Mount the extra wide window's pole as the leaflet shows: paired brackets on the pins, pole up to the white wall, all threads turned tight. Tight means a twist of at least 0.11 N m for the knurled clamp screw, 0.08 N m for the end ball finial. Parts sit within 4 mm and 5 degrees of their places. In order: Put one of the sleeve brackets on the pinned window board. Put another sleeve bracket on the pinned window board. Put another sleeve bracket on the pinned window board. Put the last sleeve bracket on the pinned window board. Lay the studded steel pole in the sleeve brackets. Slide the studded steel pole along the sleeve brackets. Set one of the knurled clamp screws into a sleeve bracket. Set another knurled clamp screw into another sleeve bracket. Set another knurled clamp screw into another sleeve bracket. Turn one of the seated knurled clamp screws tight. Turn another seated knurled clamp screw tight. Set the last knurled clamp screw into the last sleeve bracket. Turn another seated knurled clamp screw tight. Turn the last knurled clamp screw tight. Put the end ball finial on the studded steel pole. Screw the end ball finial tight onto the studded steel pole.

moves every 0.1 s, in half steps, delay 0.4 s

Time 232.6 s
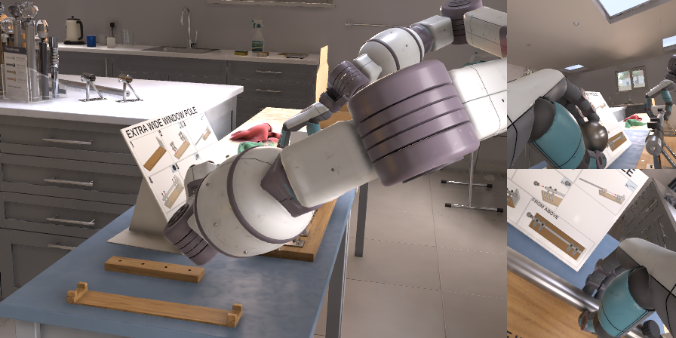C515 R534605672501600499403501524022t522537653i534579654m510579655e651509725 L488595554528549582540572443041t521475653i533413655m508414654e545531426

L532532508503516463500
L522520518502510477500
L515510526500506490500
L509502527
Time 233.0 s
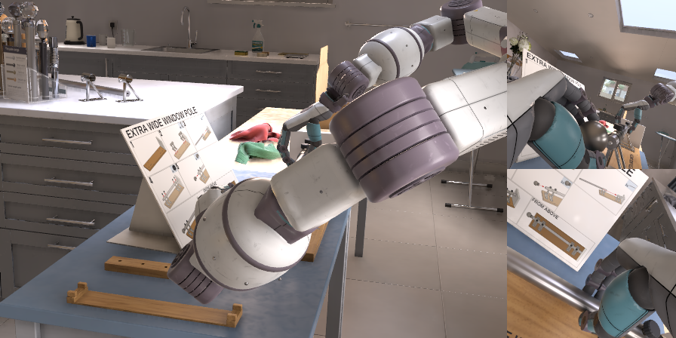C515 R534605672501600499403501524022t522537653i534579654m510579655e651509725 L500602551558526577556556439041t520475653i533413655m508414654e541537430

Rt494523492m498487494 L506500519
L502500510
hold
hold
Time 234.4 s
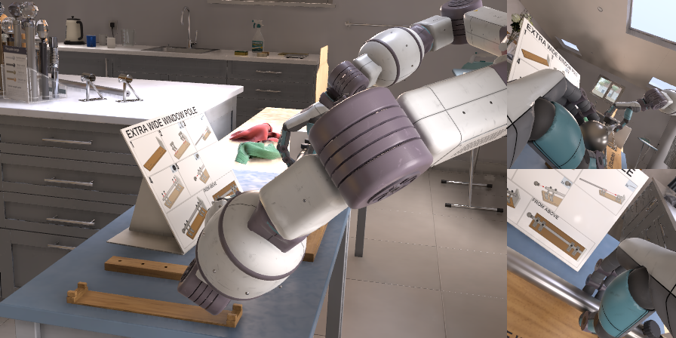C515 R534605672501600499403501524022t522537653i534579654m509579654e651509725 L505605558566515574560549437041t520475653i533413655m508414654e536541437

L502498508
hold
hold
L503500504t502477495i499512497m501509497
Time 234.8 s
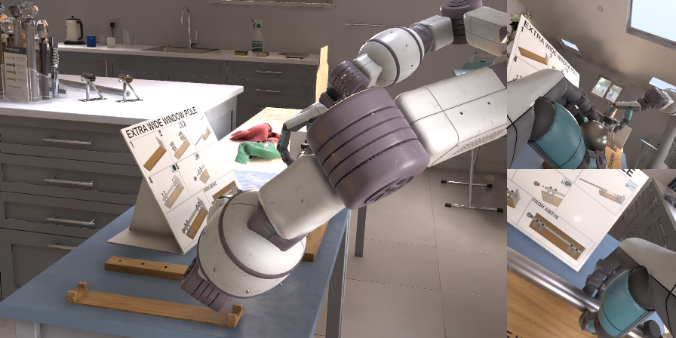C515 R534605672501600499403501524022t521537653i534579654m509579654e650509725 L506605561566515574560549437041t521475653i533413655m508414654e535541438

L504500501501500506500t502480496i499510498m501507498
Ri499491498 L506498501507500527500t502482497i499509498m501506499e500500500
L506496501513500555500t501484497
L506494501520500580500t501485497i499509498m500506498
L509494502523502597500t501486497m500506498e506496491
L511494502524502603500t501487498e508492488
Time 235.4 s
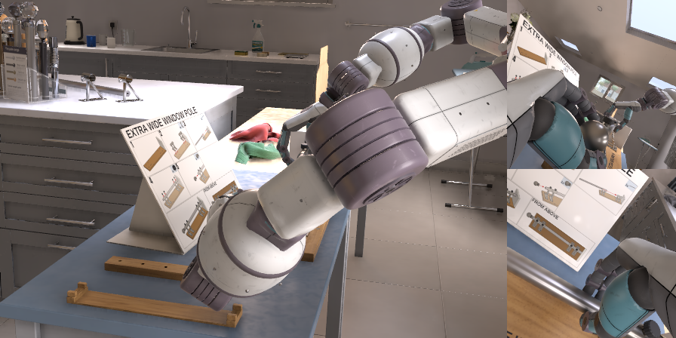C515 R534605672501600499403501524022t520537653i534579654m509579654e650509725 L506605561565516574560549437041t521475653i534413655m509414654e535541438

L512496500525502605500t501488498i499509498e515490481
L512498500525500605500m500505499e520492476
L512500500525502605500i499508498e523496473
L512502500525502605500e523494473
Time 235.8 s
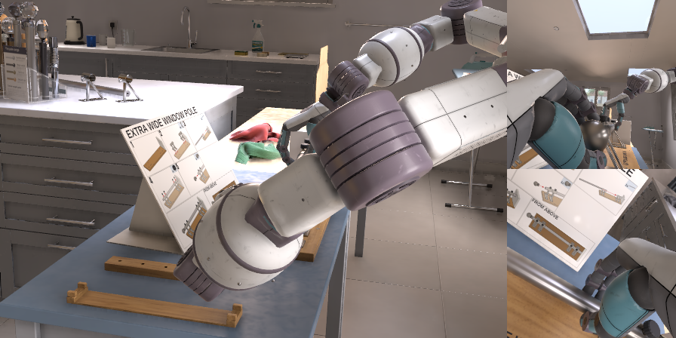C515 R534605672500600499403501524022t520537653i534579655m509579654e651509725 L506605561551537578526579445042t521475653i534412655m509413654e536541437

L512506500525502605500t502488498e527494470
L510508500525500605500e529496470
L508508500525500605500e531498470
L506510501524502603500e528500474
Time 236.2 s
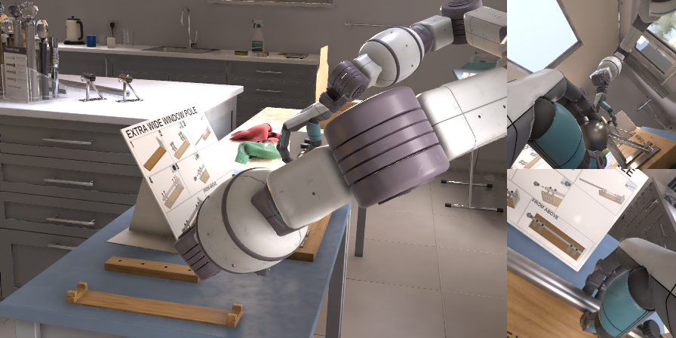C515 R534605672500600499403501524022t520537653i534579655m509579654e651509725 L507604561516549585462583459042t521475653i534413655m509413654e540540432

L504510501524502601500e526502477
L502510502523500597500e524502479
L502510502522500593500e521502482
L500510502520500590500
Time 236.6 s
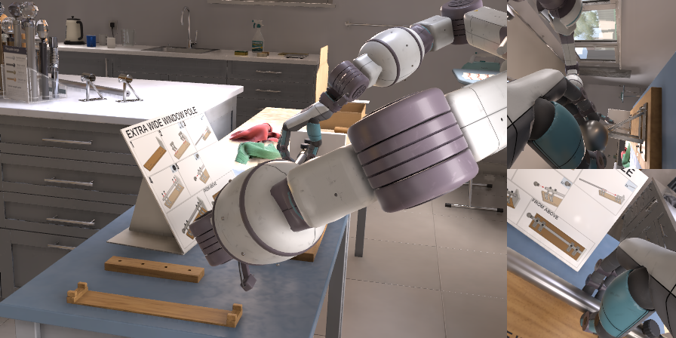C515 R534605672500600499403501524022t520537653i534580655m509579654e651509725 L508604561483533593413540470042t521475653i534413654m509413654e546539425

L498510502519500588500
L496508503520498584500
L496508503520498582500
L494506503520500580500
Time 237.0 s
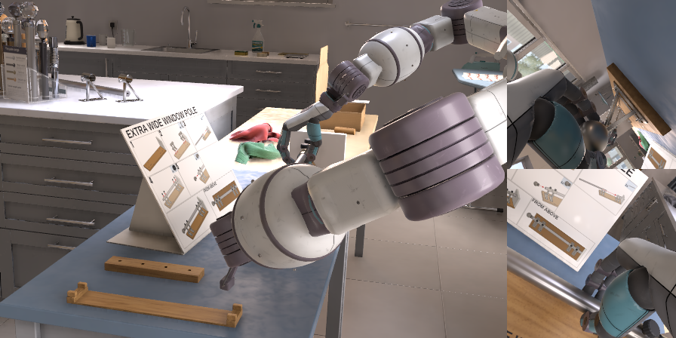C515 R534605672500600499403501524022t520537653i534580655m509579654e651509725 L508605561471499596406479472042t521476653i534413654m509413654e551539421

Rt496523492m499486494 L494504503517500578500e502516502
L494504503517498576500
L494502503519498576500
L494502503519500576500
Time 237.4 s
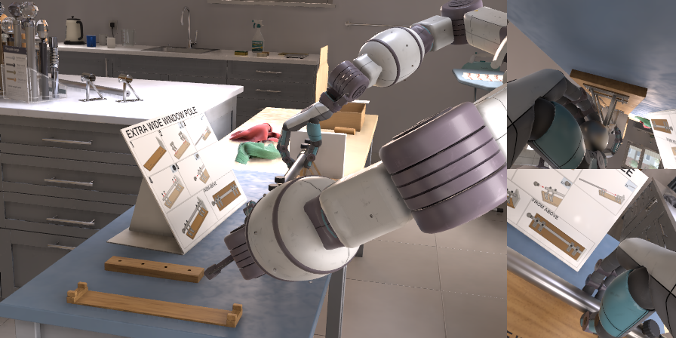C515 R534605672500600499403501524022t520537653i534580655m509579654e651509725 L508605561480470593434433465042t522476653i534413654m509413654e554542419

L494500503519500574500e496524509
L494500503517498566500
L496498503515498554500
L498498502508498531500
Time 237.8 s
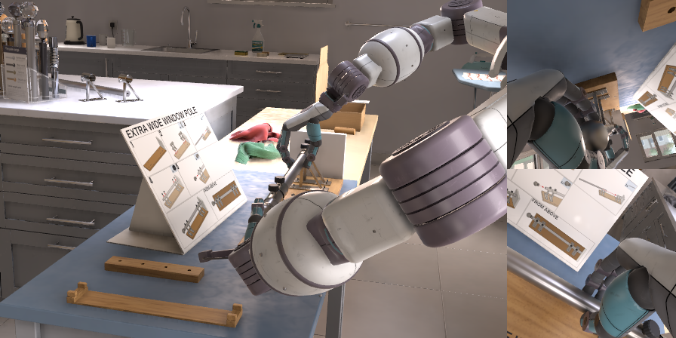C515 R534605672500600499403501524022t520537653i534580655m509579654e651509725 L507606561502454589478413455042t522476653i534413654m509413654e554546420

hold
L500498502500500502500
hold
hold
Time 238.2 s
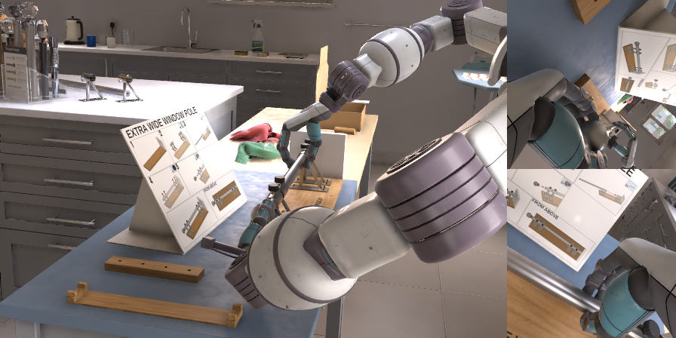C515 R534605672500600499403501524022t520537653i534579655m509579654e651509725 L507606561523450584515417446042t522475653i534413654m509413654e554551421

Lt501491499i499506499m500504499
Lt500497500i500502500m500501500
Lt500501500i500499500m500499500
hold
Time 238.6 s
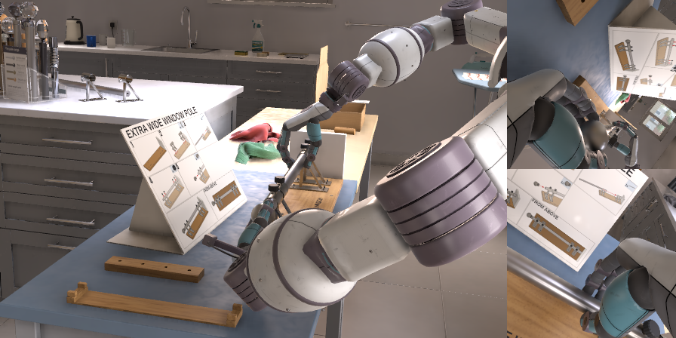C515 R534605672501600499403501524022t520537653i534579655m509579654e651509725 L507606561527451583523420445044t522476653i534412655m509412655e554552421

Lt500501500i500499500m500499500
L502500502499500496500t500501500
L502500502496500480500t500503500i500497500m500497500
L504500501490500459500t500504500i499494500m500493500
Rt497523492i499491497 L506498501485500442500t500503500
L508498500482500430500t500501500i499497500m500496500e500468492
L508496500481500426500t500499500e499468494
L506496501481500424500m500501500e497470496
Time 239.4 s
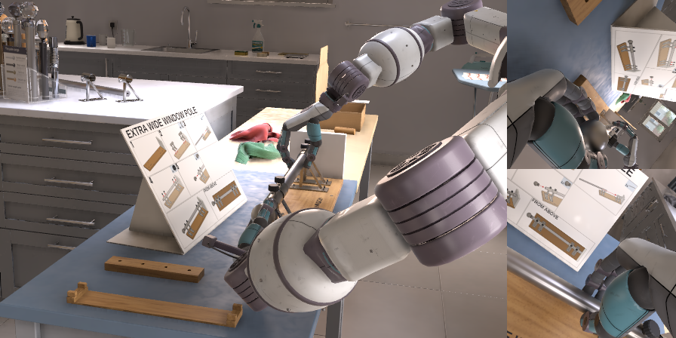C515 R534605672501600499403501524022t520537653i534579655m509579654e651509725 L507606561525450583519418445047t522478653i535410655m509410655e554551421

L506496501479502425500
L506494501479502425500
L504494501481502422500
L504494501480500420500
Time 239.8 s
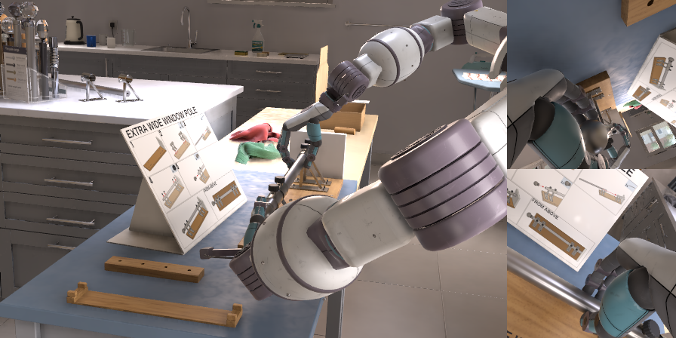C515 R534605672501600499403501524022t520537653i534579654m509579654e651509725 L507606561501453588479414454055t522480653i533405655m509404655e554546420

L502492502480500416500
L500490502479502414500
L500490502478502410500e479490516
L498492502476502409500e475490519
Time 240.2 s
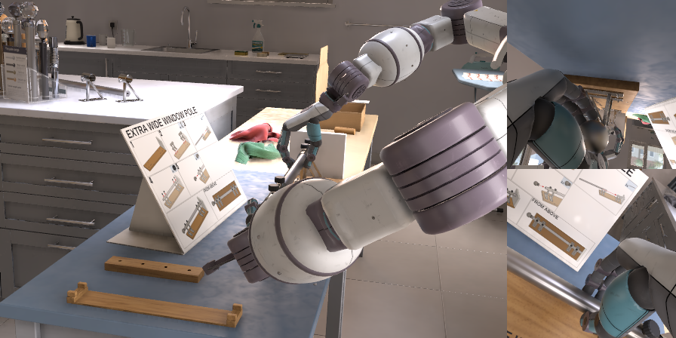C515 R534605672501600499403501524022t520537653i534579654m509579654e650509725 L508605561480470593435433465054t522479653i533405655m509405655e554541419

L497490505475500405500e472494524
L495492505476500401500e469500529
L493492505476500397500e467500531
L493494504476500397500e469504530
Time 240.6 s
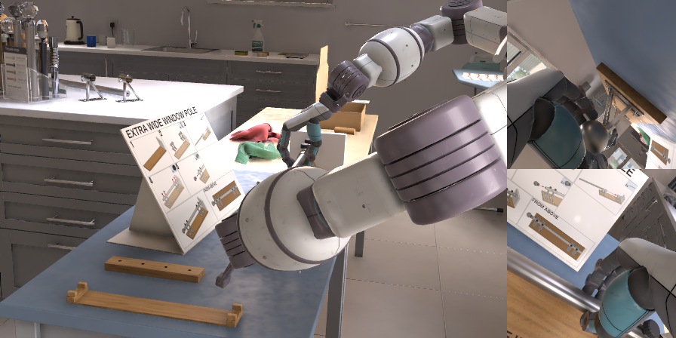C515 R534605672501600499403501524022t520537653i534579654m509579654e651509725 L508605561471500596407478472054t522479653i533405655m509405655e552539421

L493494504476500397500e466506535
Rt498524492 L491496506475500395500
L489500506473500395500
L489502506473500395500
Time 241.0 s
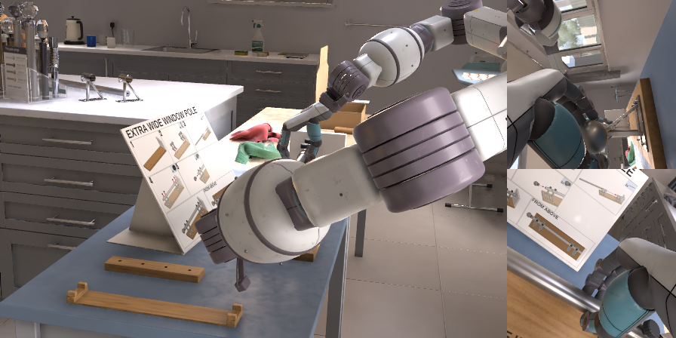C515 R534605672501600499403501524022t520537653i534579654m509579654e651509725 L508605561480529594410532471054t522479653i533405655m509405655e546538425

L491502504475498395500e479508527
L493504504475498395500e480504524
L493506504474498397500e485504519
L495510505474500399500t500498500i500502500m500502500e487504517
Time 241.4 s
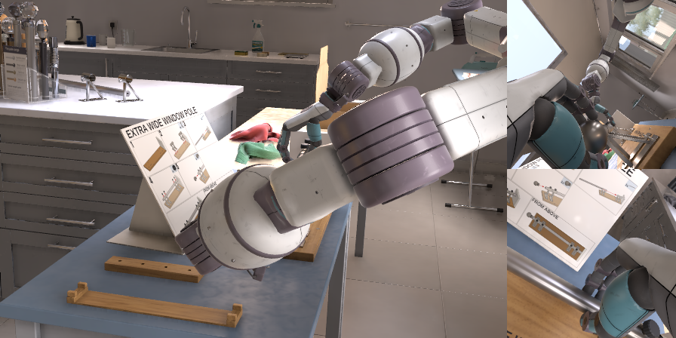C515 R534605672501600499403501524022t520537653i534579654m509579654e651509725 L507605561517550585461583459054t522479653i533405655m509405655e540539432

L496510503478498410500t500495500i500505500m500506500e490502512
L499508504482498428500i500505500e497502505
L500502502490498457500t500496500i500505500m500506500e502500498
L500500502t500501500i500505500m500502500
